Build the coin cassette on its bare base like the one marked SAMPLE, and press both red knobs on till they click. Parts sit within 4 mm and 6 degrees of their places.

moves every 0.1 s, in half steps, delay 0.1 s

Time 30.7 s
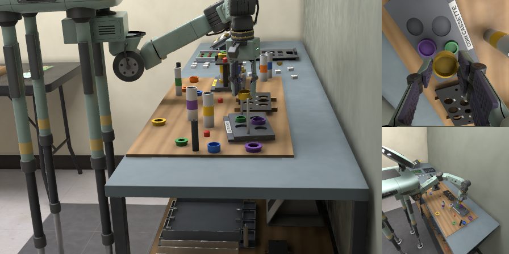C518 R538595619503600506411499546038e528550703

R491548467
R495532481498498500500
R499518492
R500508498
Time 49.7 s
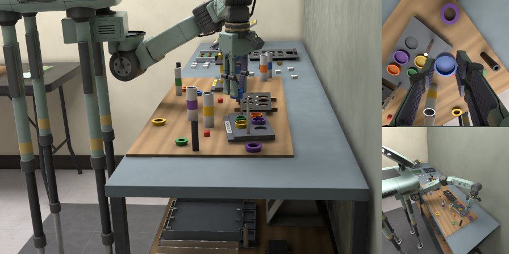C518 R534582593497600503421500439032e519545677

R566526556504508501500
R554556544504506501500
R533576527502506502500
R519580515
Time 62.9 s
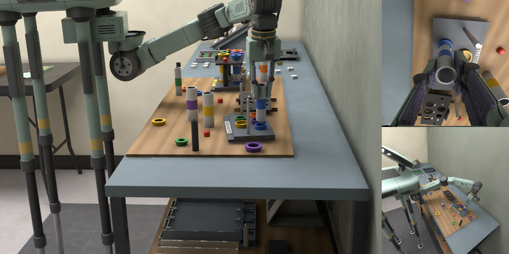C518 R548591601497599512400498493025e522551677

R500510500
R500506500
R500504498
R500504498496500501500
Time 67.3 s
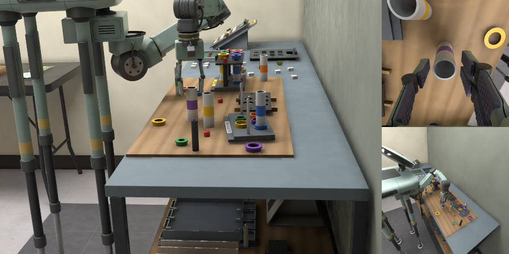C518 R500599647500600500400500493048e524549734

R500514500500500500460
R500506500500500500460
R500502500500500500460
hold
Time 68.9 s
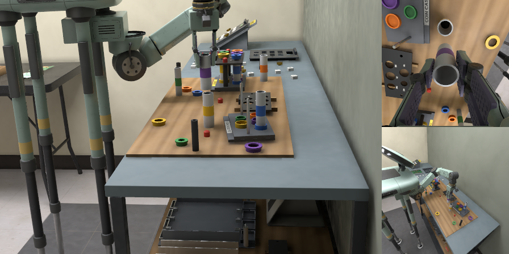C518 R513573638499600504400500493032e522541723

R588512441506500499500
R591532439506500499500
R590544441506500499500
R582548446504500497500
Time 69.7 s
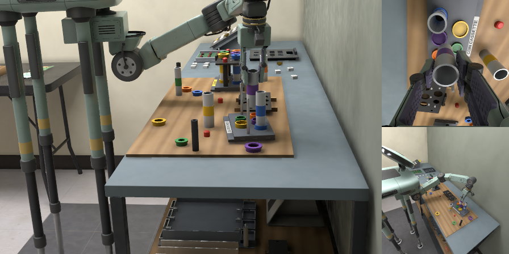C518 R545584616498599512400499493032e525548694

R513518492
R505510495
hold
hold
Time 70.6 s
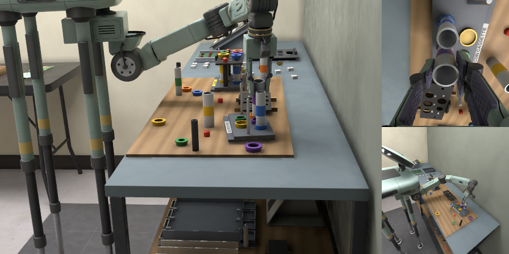C518 R548591614498599513400499493032e527552691

R500512500
R500508498
R502504498498500500500
R500502498496500501500
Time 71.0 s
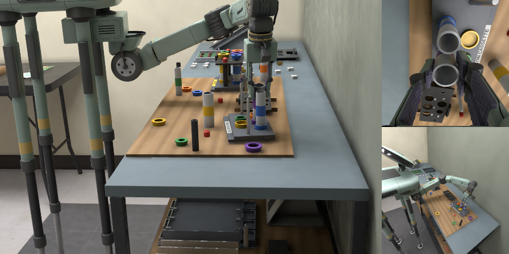C518 R548593614498599512400499493032e527553691

R499504504490500500500
R498508512484500499500
R500510514484500499500
R500510510488500500500
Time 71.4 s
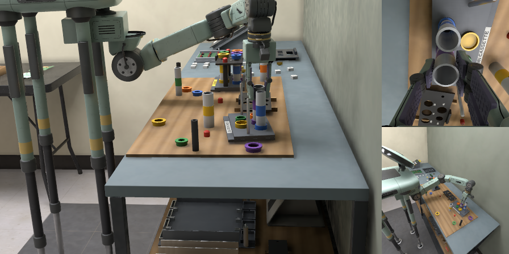C518 R548594615499600504400500493032e528553697

hold
R500502502
hold
hold
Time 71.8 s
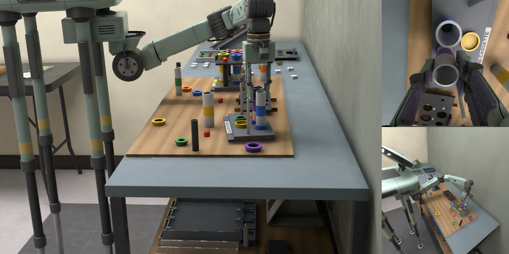C518 R548595616499600500400499493032e530555702

R500502500500500500510
R500502500500500500509
R500500500
hold
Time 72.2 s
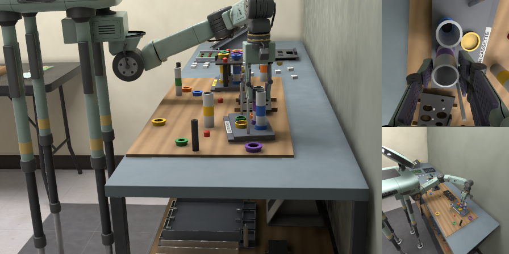C518 R548595616499600500400499493041e530555702

R500488500
R500470500
R498446500500500500505
R496426501
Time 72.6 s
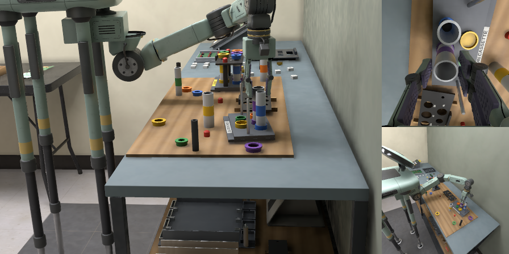C518 R548591616499600500400499493041e529553701

R475434508
R438462520
R412490530
R404506534e500496549
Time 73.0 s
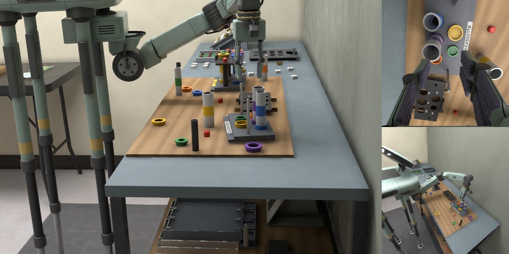C518 R537580620499600500400499493046e526546705

R404514534500500500500e499498545
R410514531500500500500e498496537
R421514527
R439518522
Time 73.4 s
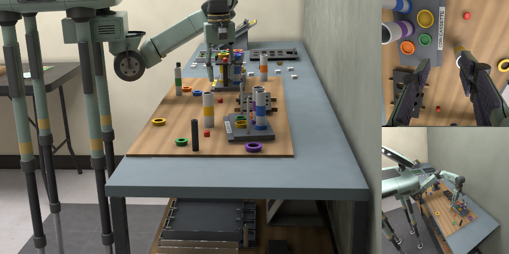C518 R520582626501600500400501493046e526545712

R460520515
R477516508
R490510502
hold
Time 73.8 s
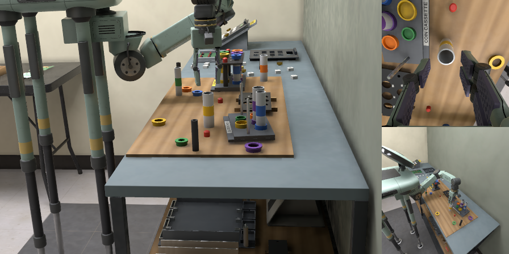C518 R512585628500600500400500493046e526545715

hold
hold
R498524498
R498548498
R500560498
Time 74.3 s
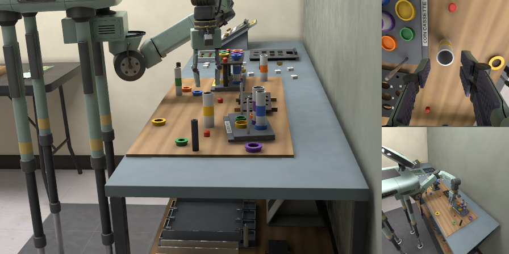C518 R512587628500600500400500493046e526546715

R500554500
R500540500
R500526500500500500460
R500512500500498498460
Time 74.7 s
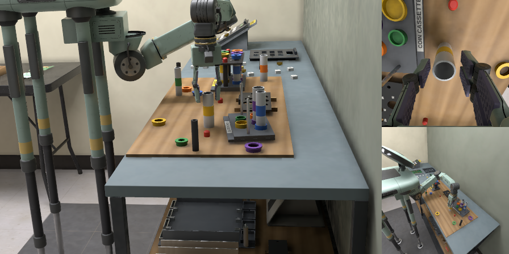C518 R512599628500600500400500493046e528551716

R500508500500500500460
R500504500500500500461
hold
hold
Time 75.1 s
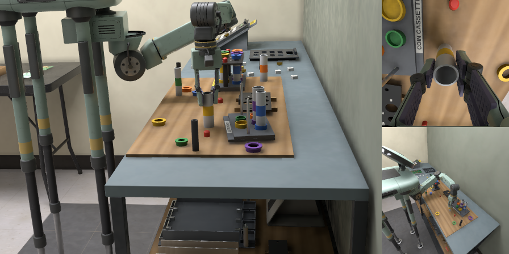C518 R512600628500600500400500493031e528551716

hold
hold
R504484497
R511468492
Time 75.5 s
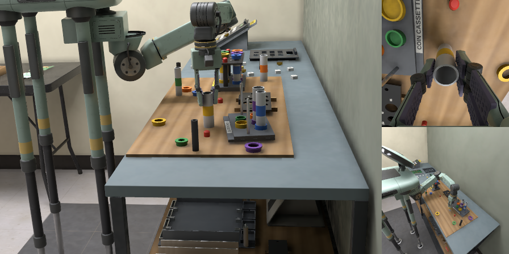C518 R512600628500600500400500492031e528551716

R527460477504500499500
R545460462508500501500
R557462450508500501500
R564464445508500501500
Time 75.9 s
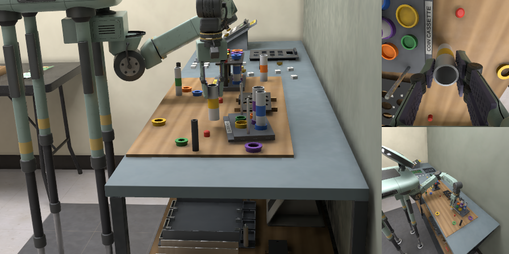C518 R517593624500600503400500492031e527548710

R562466447508500499500
R559472450508500499500
R548486460508500499500
R536500470
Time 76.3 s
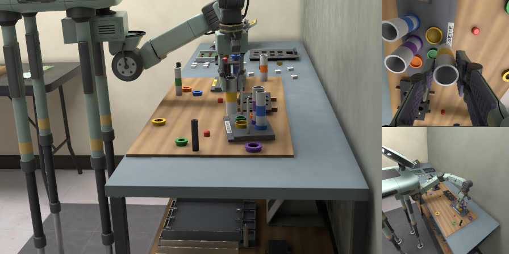C518 R531585611498599510400499492031e524547691

R521508482502500498500
R509510492
hold
hold
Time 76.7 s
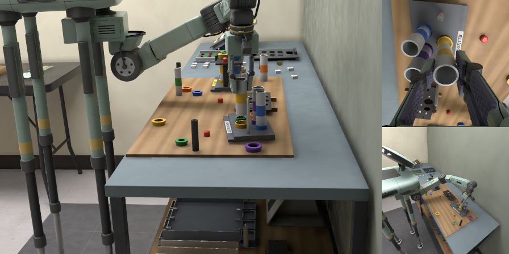C518 R535587608499599512400500492031e524548688

R502500500
hold
R500502500
R500514498500500502500
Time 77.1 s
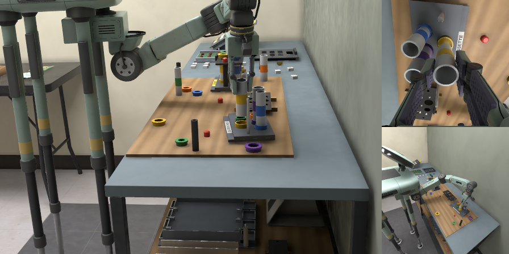C518 R535587608499599512400500492031e524548688

R501524496
R503526495500500502500
R502518498
R500510500
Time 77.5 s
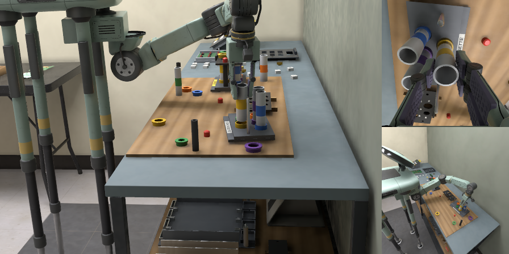C518 R536591608498599512400499492031e525550688

R500506500
R500504498
R500504498498500500500
R499506504490500500500
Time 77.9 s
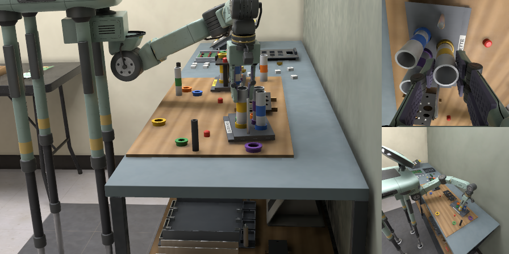C518 R536593607498599512400499492031e526551688

R500508512484500499500
R500510514484500499500
R502514512490500500500
hold
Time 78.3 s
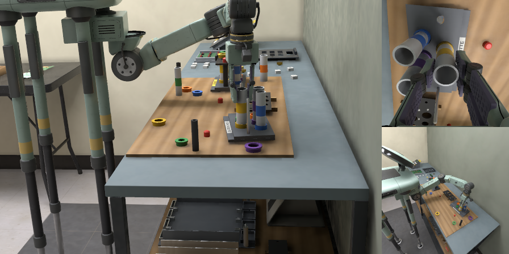C518 R535594609499600502400499492031e528552696

hold
hold
R500502500500500500510
R500502500500500500509
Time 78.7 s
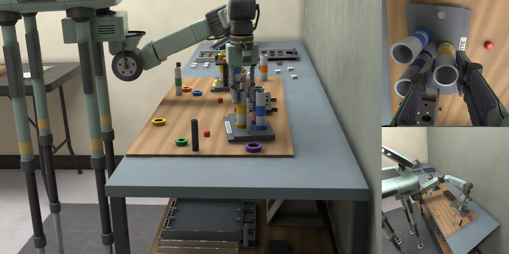C518 R536595610499600501400499492031e528552697

hold
hold
R500488500
R500468500
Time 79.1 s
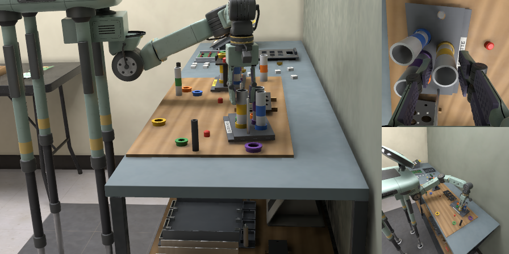C518 R536595610499600501400499492040e528553697

R498442502500500500504
R498420502
R506424525
R515454566
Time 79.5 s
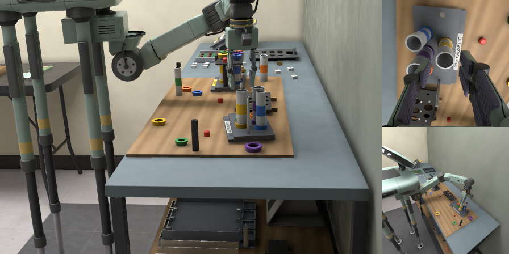C518 R536580612499600501400499493044e525546697

R524482599
R526498609
R526504613
R524504612
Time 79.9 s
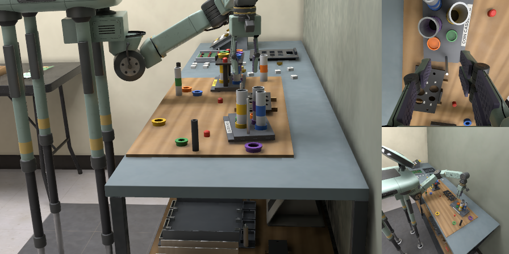C518 R541578634499600500400499492044e526546718

R524504612500500500500
R526506613e487524595
R526506609
R526506609
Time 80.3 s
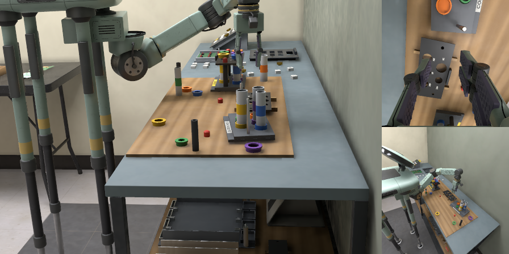C518 R546579655499600500400499493044e524549734

R524504610
R524504612e458506582
R526504609e450494577
R526504611e451500571
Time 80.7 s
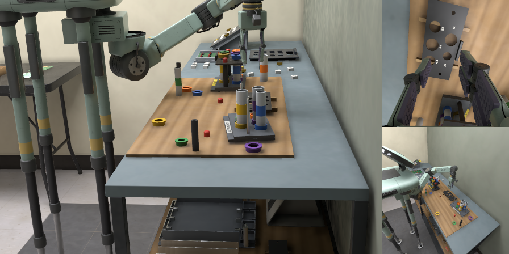C518 R551580678499600500400499493044e517552752

R524504610e448498565
R524506612e443492560
R524504610e450500553
R526504611
